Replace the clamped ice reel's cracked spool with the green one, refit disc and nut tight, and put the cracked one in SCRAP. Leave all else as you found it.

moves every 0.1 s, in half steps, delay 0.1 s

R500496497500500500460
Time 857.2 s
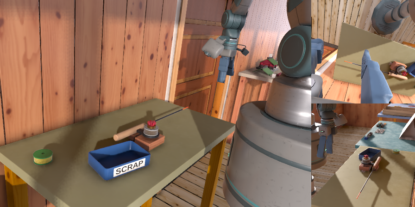C519 R580562523500600500444500417090e591425461

R489498491500502500460
R473498478498506501460
R449500462497510503500
R424502449495514504467
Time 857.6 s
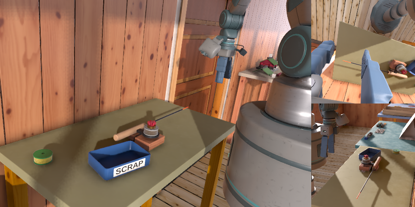C519 R576562520499600500441499419058e590424461

R412504441494516505500
R410502438492516507500
R408502436492516507500
R408504436495518507500
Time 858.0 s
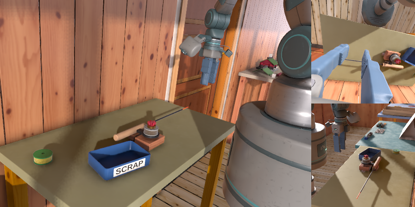C519 R559563510497600496433495426038e583423457

R408504436495518507500
R408504436494516508500
R422502446494514508500
R445500460497512505500
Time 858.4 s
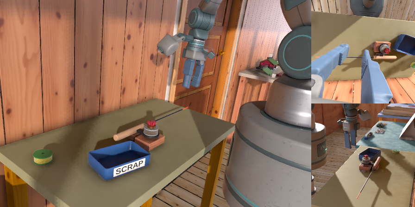C519 R539565497492599493425489435038e574423453

R469500476498506504500
hold
R499496498
R500496500
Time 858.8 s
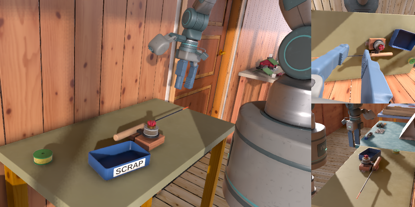C519 R531566491489599492421487440038e571424451

hold
hold
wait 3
R502494496
hold
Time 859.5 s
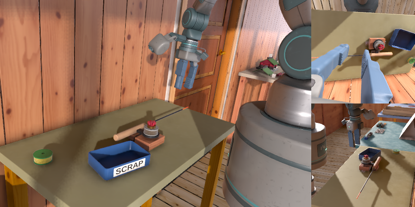C519 R531566491489599492422486439038e571424451

hold
hold
R492500491500514500500
R481506484500530500500
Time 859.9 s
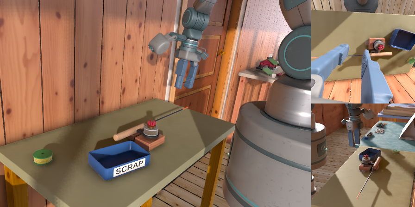C519 R531565491489599492421486441038e571424451

R466512476500550500500
R454520468500568500500
R450524464500576500500
R452526465501576502500
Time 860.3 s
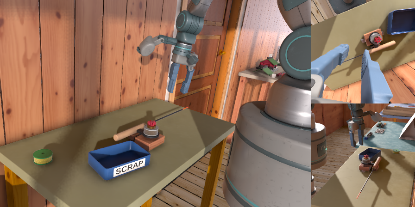C519 R522569486487599497403486478038e567425450

R454528468501572502500
R457530468500568500500
R460534471500564500500
R462538474501560502500
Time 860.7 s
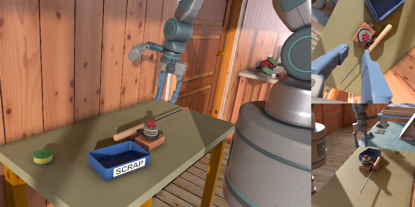C519 R512577479487599504406487531038e557428447

R470532478501548502500
R481524484500534500500
R492512491500518500500
hold
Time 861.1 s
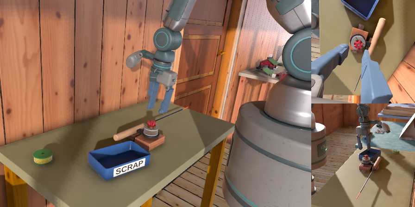C519 R506583475489599508420486558038e548433446

hold
hold
hold
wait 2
R497516500
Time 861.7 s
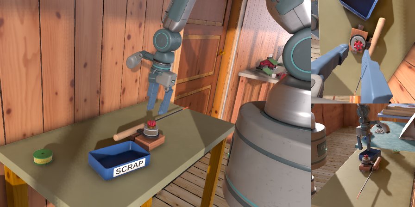C519 R506584475489599508421486560038e547433446

R493536498500498500500
R490550498
R492552497
R499538496
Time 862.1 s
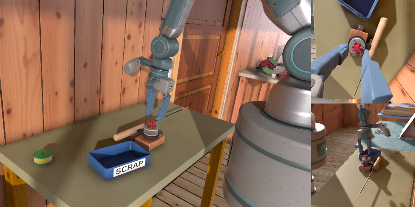C519 R504591475489599508420487559038e542439449

R506520495501500502500
hold
hold
R502498499
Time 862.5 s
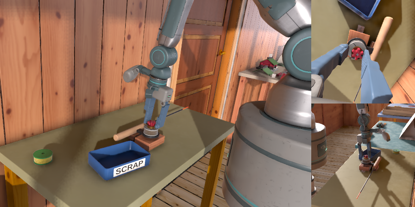C519 R504597474488599508420486559038e538443451

R502498499500500500462
hold
hold
hold
hold
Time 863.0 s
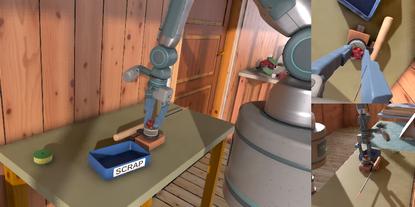C519 R504597474488599508420486559030e538443451

hold
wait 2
R500496497499484498500
R499496496499466498500
R499496493499456498500
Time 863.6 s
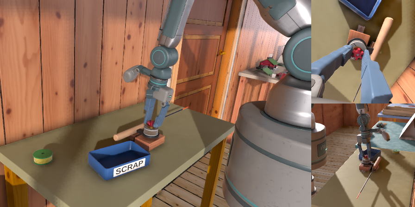C519 R504597474488599508418485555029e538443451

R499496493499450498500
R501496492499442498500
R501496489499432498500
R501496489500424500500
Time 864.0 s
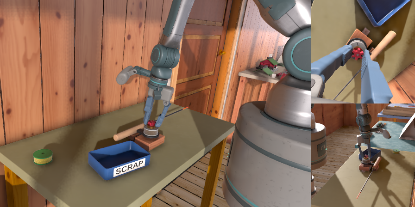C519 R504597473486599503403485521029e539443452

R502496487500412500500
R507496486500400500500
R510496487500394500500
R511496488500394500500
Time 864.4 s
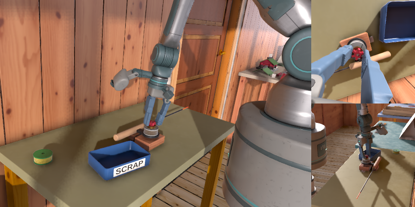C519 R504597470487599494410486458029e540443454

R512496490500394500500
R515496493500392500500
R515496495500392500500
R517496498500392500500
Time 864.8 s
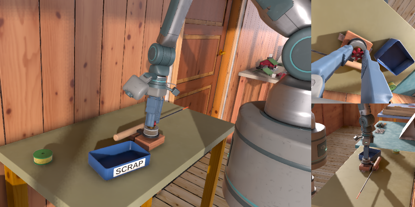C519 R506597468495599487468486406029e539445455

R517496501500392500500
R515496505500392500500
R514496507500392500500
R512496511500392500500
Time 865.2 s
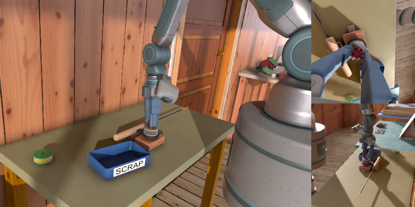C519 R510597468506599488546486412029e537446454

R510496512500392500500
R507496515500392500500
R505496515500392500500
R502496514500392500500
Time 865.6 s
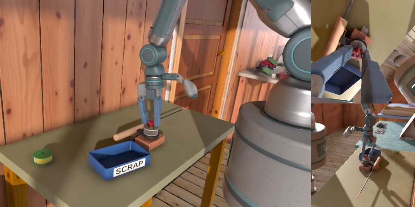C519 R511597470513599495592486464029e536446452

R499496514500392500500
R496496514500392500500
R495496512500394500500
R491496511499394498500
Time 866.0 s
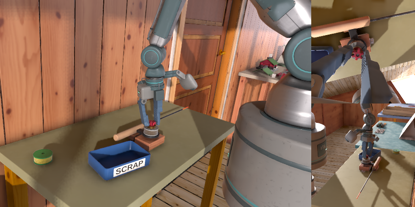C519 R511597473512599507589486543029e535445449

R491496508499404498500
R491496505500420500500
R494496502500446500500
hold
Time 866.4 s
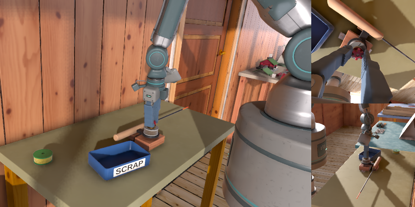C519 R509597475504599514529486595029e536444449

R501496502500496500500
hold
R503496500500502500516
hold
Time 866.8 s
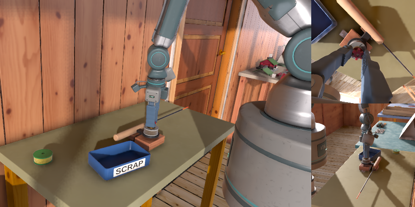C519 R508597476502599514518486597029e536444449

hold
hold
hold
hold
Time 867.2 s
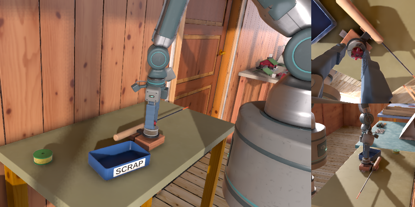C519 R508597476502599514519486597045e536443449

R502498499
hold
hold
R503498500
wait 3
R504496505500506500500
R506496510500516500500
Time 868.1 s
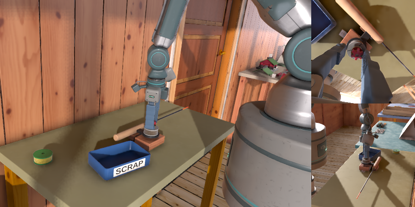C519 R509597476503599514520486597045e536444449

R511498506500546500500
R516498497500580500500
R518496487500598500500
R517496483500606500500
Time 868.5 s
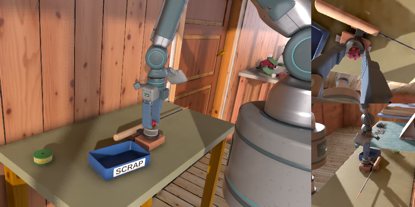C519 R511597477508599511559486579045e536444450

R513496481500608500500
R511498480500610500500
R507498478499610498500
R500496476499608498500
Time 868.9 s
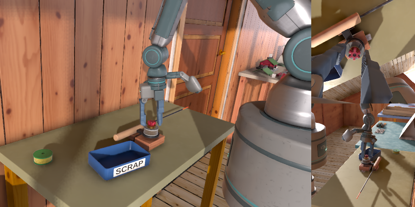C519 R513597473513599503597486520045e536445451

R495496478500608500500
R493498480500608500500
R489498481498608501500
R484496485498608501500
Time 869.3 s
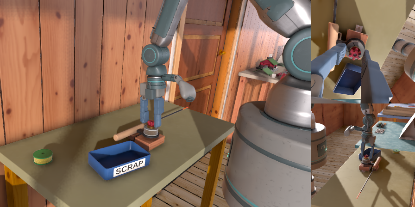C519 R512597468511599491573486433045e537445452

R482496489500610500500
R481498493500610500500
R479498497498608501500
R480496501500608503500
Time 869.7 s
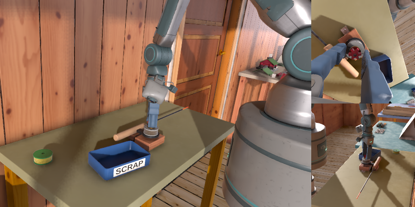C519 R508598466501599486499486401045e538445454

R481496509501608502500
R484496512500608500500
R485496513500608500500
R487496516501608502500
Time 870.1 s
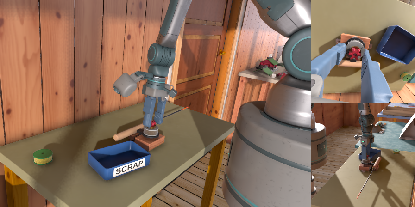C519 R504598468490599490426486435045e539444454

R492496518501604502500
R497496518502596499500
R500498516502582499500
R503498513501568502500
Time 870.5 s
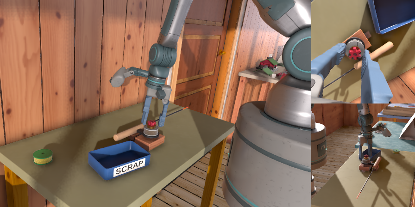C519 R502597472487599500401487504045e539444453

R506496510501560502500
R506496510502558499500
R507498508502556499500
R507498508502556499500
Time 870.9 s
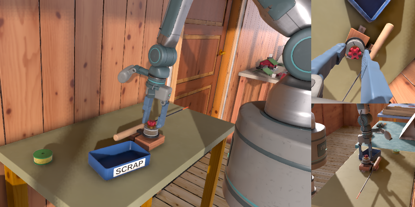C519 R503597475488599506413486548045e538443452

R509496508502556499500
R511496509500556500500
R512496508500562500500
R513496510502570499500
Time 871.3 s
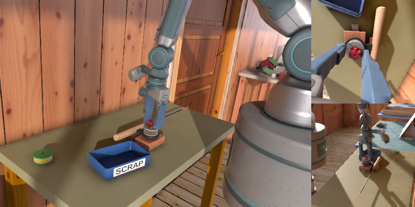C519 R504597476491599510441487580045e538443451

R512496505503562500495
R510496494502538499500
R506496489500516500460
R502498493500504500460
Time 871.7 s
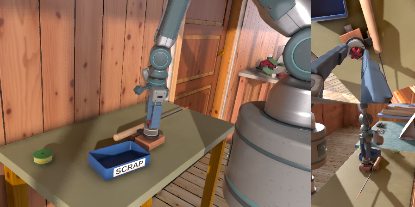C519 R506597476496599513474486596036e537443450

hold
R500496500
hold
hold
R499496498500470500500
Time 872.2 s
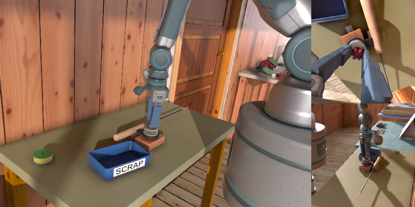C519 R507598476496599514474486596031e537443450

R493496495498442501500
R495496494498440501500
R495496494498446501500
R496496493498448501500
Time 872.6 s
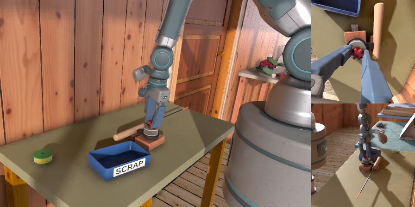C519 R505597475492599512441486580031e537443450

R496496493498448501500
R498496491500450500500
R499496493499450498500
R499496493499450498500
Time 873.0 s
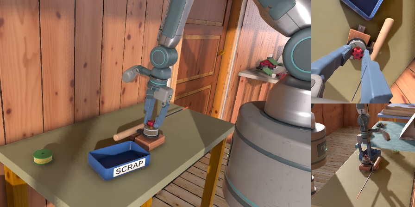C519 R504597474488599508415486551031e538443451

R501496492498450501500
R501496492497444500500
R501496489499432498500
R502496487500424500500
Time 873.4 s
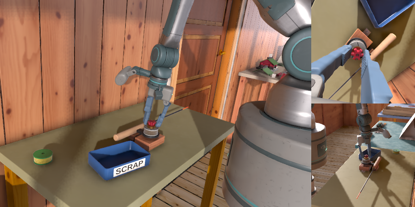C519 R504597473486599502402486513031e539443452

R504496486500414500500
R507496486500402500500
R510496487500394500500
R512496490498394501500
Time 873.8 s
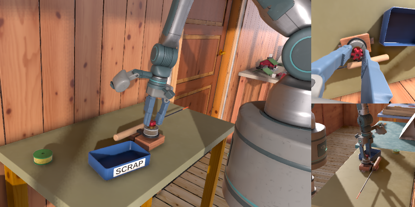C519 R504597470487599494411486457031e540444454

R513496491498394501500
R516496494500392500500
R516496497500392500500
R517496501499394498500
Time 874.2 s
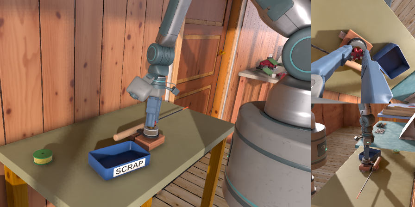C519 R507597468497599487481487403031e539445455

R517496504497394500500
R517496507497394500500
R513496510499392498500
R513496512499392498500
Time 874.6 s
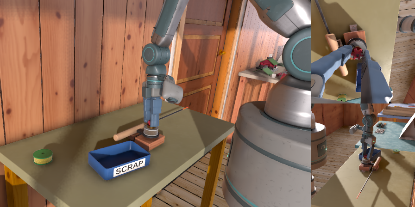C519 R510597468508599489557487419030e537445454

R509496513499394498500
R506496516499394498500
R503496516499394498500
R502496517499394498500
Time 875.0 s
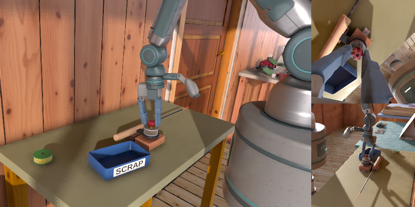C519 R512597471513599498598487486030e536446452

R496496517499392498500
R495496515500392500500
R490496513500394500500
R489496512500394500500
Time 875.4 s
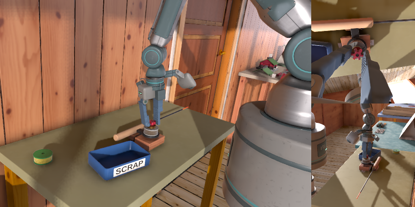C519 R511597474511599508577487562031e535445450

R488496508501404502500
R490496506501420502500
R494496502501450502500
hold
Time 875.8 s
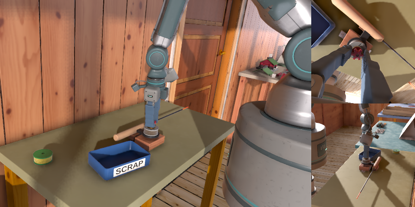C519 R509597476504599513522486596030e536444449

R500496500501496502500
hold
R500496500501500502514
hold
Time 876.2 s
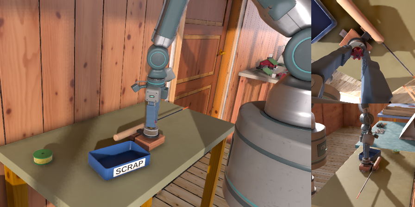C519 R509597476503599514518486597031e536444449

hold
hold
hold
hold
